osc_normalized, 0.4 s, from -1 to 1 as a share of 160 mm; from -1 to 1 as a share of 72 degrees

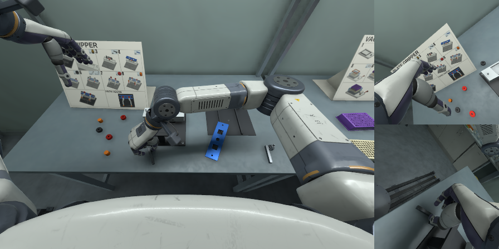R 309 149 55, 0 0 -100, -43 90 0, 13, tips 15 27 124, 16 67 125, 6 44 74, -10 40 66, -21 39 59. L 472 337 277, 0 0 -100, -100 0 0, 96, tips 15 12 123, 21 -106 124, 4 -106 125, -13 -107 122, -28 -104 102. Camera 122 1 492, 58 1 -82, 1 -100 0

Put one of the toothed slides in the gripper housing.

[0.003, -0.002, -0.192, -0.007, 0.000, -0.006, 0.73, 0.000, 0.000, 0.000, 0.000, 0.000, 0.000, 0.000, 0.000, 0.000, 0.000, 0.000, 0.000, 0.000, 0.000, 0.000, 0.000, 0.000, 0.000, 0.000, 0.000, 0.000, -1.00, 0.000, 0.000, 0.000, 0.000, 0.000, 0.000, 0.000, 0.000, 0.000, 0.000, 0.000, 0.000, 0.000, 0.000, 0.000]
